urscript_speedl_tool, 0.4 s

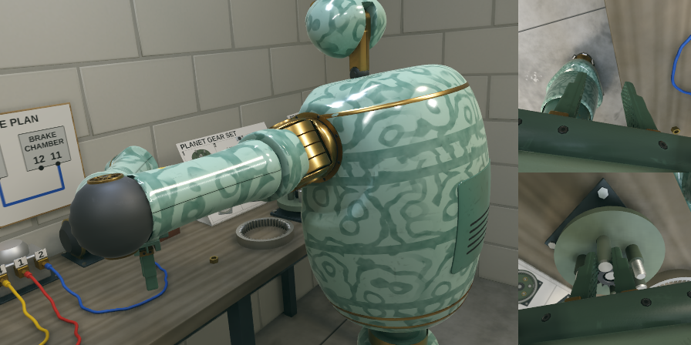R 157 460 1413, -18 98 -5, 32 1 -95, 19. L -244 401 734, -1 100 1, -37 -1 93, 46. Base. Camera 557, -2 28 96, 100 9 0

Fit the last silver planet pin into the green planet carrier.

speedl(in_tool([0.005, 0.001, 0.030, 0.00, 0.00, 0.00]), a=5) # right
rq_move(254) # right
speedl(in_tool([0.000, 0.000, 0.000, 0.00, 0.00, 0.00]), a=5) # left
rq_move(148) # left
set_base([0.000, 0.000, 0.000])
